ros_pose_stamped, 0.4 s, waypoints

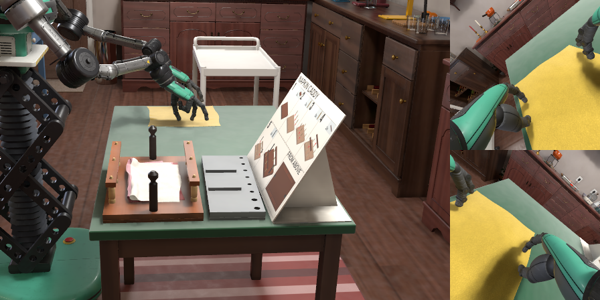R 496 40 788, -3 3 -100, 100 -1 -3, 55, tips 14 37 124, 21 82 125, 4 132 118, -10 38 59, -21 37 55. L 500 243 789, -1 -4 -100, -100 2 1, 55, tips 12 -37 125, 21 -82 125, 4 -131 118, -10 -38 58, -21 -37 55. Base. Camera 371 -1967 1406, 13 93 -34, 99 -13 3
right_pose: {position: {x: 0.4964, y: 0.0396, z: 0.7881}, orientation: {x: -0.712, y: -0.702, z: 0.002, w: 0.022}}
right_gripper: {position: 0.0547}
right_thumb: {thumb_x: 0.0141, thumb_y: 0.0369, thumb_z: 0.1241}
right_index: {index_x: 0.0212, index_y: 0.0817, index_z: 0.1254}
right_middle: {middle_x: 0.0039, middle_y: 0.1316, middle_z: 0.1183}
right_ring: {ring_x: -0.0098, ring_y: 0.0378, ring_z: 0.0588}
right_little: {little_x: -0.0212, little_y: 0.0374, little_z: 0.0547}
left_pose: {position: {x: 0.4996, y: 0.2431, z: 0.7891}, orientation: {x: 0.701, y: -0.712, z: 0.012, w: 0.018}}
left_gripper: {position: 0.0546}
left_thumb: {thumb_x: 0.0115, thumb_y: -0.0369, thumb_z: 0.1246}
left_index: {index_x: 0.0205, index_y: -0.0816, index_z: 0.1252}
left_middle: {middle_x: 0.0038, middle_y: -0.1313, middle_z: 0.1182}
left_ring: {ring_x: -0.0102, ring_y: -0.0381, ring_z: 0.0582}
left_little: {little_x: -0.0213, little_y: -0.0373, little_z: 0.0547}
base: {forward: 0.0000, left: 0.0000, turn_left: 0.000}

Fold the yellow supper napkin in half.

right_pose: {position: {x: 0.4971, y: 0.0405, z: 0.7873}, orientation: {x: -0.712, y: -0.702, z: 0.002, w: 0.023}}
right_gripper: {position: 0.0544}
right_thumb: {thumb_x: 0.0142, thumb_y: 0.0370, thumb_z: 0.1241}
right_index: {index_x: 0.0213, index_y: 0.0811, index_z: 0.1253}
right_middle: {middle_x: 0.0039, middle_y: 0.1316, middle_z: 0.1182}
right_ring: {ring_x: -0.0099, ring_y: 0.0379, ring_z: 0.0589}
right_little: {little_x: -0.0206, little_y: 0.0372, little_z: 0.0551}
left_pose: {position: {x: 0.4994, y: 0.2430, z: 0.7891}, orientation: {x: 0.701, y: -0.712, z: 0.012, w: 0.018}}
left_gripper: {position: 0.0543}
left_thumb: {thumb_x: 0.0116, thumb_y: -0.0370, thumb_z: 0.1246}
left_index: {index_x: 0.0206, index_y: -0.0814, index_z: 0.1252}
left_middle: {middle_x: 0.0039, middle_y: -0.1315, middle_z: 0.1181}
left_ring: {ring_x: -0.0103, ring_y: -0.0377, ring_z: 0.0588}
left_little: {little_x: -0.0204, little_y: -0.0371, little_z: 0.0550}
base: {forward: 0.0000, left: 0.0001, turn_left: 0.000}
